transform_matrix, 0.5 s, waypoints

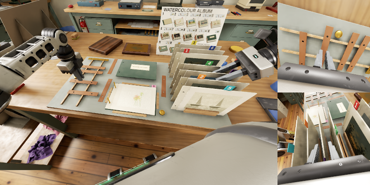R 280 -426 162, 33 63 -71, 88 -47 0, 30. L 596 137 56, 0 0 -100, 88 -47 0, 10. Base. Head -20 52. Camera 111 -26 434, 58 -21 -79, -34 -94 0
right matrix: 0.326 0.885 0.332 0.280 0.626 -0.466 0.626 -0.426 0.708 0.004 -0.706 0.162; gripper: 0.030
left matrix: 0.469 0.883 0.003 0.596 0.883 -0.469 -0.001 0.137 0.001 0.003 -1.000 0.056; gripper: 0.010
base: 0.000 0.000 0.000
head: -0.350 0.907

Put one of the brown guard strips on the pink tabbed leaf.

right matrix: 0.326 0.885 0.332 0.279 0.626 -0.466 0.625 -0.426 0.708 0.004 -0.706 0.162
left matrix: 0.469 0.883 0.003 0.598 0.883 -0.469 -0.001 0.136 0.001 0.003 -1.000 0.048; gripper: 0.034
